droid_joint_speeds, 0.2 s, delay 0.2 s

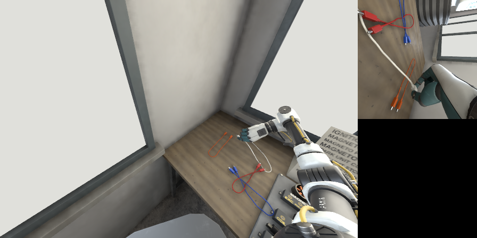R joints 25 59 63 108 -97 -145, 461 -504 86, 64 27 -72, -39 92 -1, 1, tips 15 36 124, 16 59 126, 7 45 64, -10 42 57, -22 41 52. Torso joints 343. Base. Camera 109 -28 632, 72 -19 -66, -25 -97 1

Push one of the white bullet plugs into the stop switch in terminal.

[0.00, 0.00, 0.00, 0.00, 0.00, 0.00, 1.00, 0.000, 0.000, 0.000, 0.000, 0.000, 0.000, 0.000, 0.000, 0.000, 0.000, 0.000, 0.000, 0.000, 0.000, 0.000, 0.000, 0.000, 0.000, 0.00]
